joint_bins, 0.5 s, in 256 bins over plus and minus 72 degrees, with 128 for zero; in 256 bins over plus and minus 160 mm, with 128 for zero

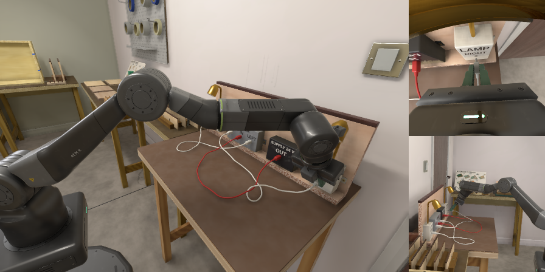R joints 26 64 25 21 62 -39, 813 -361 67, 57 7 -82, 13 -99 0, 12. Torso joints 306. Base. Camera 296 -590 425, 44 78 -44, 88 -48 3

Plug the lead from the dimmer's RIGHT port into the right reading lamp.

127 133 119 126 132 131 0 128 128 128 128
